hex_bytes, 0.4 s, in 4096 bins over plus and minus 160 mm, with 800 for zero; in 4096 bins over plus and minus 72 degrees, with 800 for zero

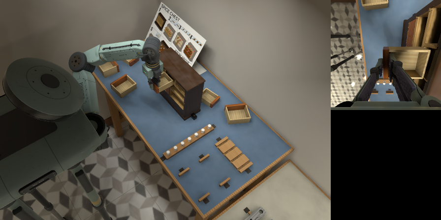R -58 1111 940, 0 100 0, 81 0 58, 12. Base. Camera 1339, 0 82 58, 100 0 0

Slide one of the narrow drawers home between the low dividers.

7FB8C8802800800800FFF800800800
